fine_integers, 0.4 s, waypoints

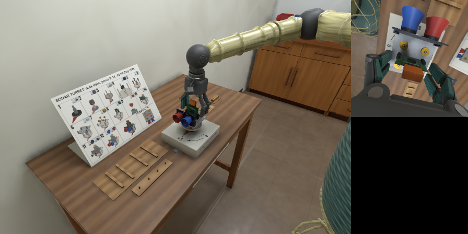R 689 2 153, 0 0 -100, 96 27 0, 88. Base. Camera 137 490 648, 66 -46 -59, -58 -82 0
68876,195,15284,18919,25060,29,8828,0,0,0

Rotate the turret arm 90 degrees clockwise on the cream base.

68850,171,17919,18973,25019,23,8829,-10,0,-4
